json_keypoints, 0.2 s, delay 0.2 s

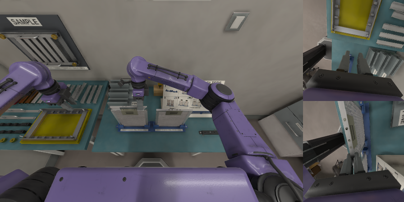R 410 60 987, -35 0 -94, 94 0 -35, 10. L 402 415 1011, 0 0 -100, 100 0 0, 26. Base. Head 0 55. Camera 123 1 1452, 57 0 -82, 0 -100 0
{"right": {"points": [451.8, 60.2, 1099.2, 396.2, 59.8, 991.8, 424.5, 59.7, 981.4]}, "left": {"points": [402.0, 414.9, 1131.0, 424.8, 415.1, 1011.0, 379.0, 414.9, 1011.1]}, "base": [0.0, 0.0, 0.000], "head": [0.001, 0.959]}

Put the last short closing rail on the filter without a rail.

{"right": {"points": [465.4, 59.8, 1087.8, 401.9, 59.9, 985.5, 419.9, 59.9, 976.3]}, "left": {"points": [401.7, 414.7, 1130.9, 424.5, 414.8, 1010.9, 378.7, 414.7, 1010.9]}, "base": [0.2, 0.0, 0.000], "head": [0.000, 0.959]}
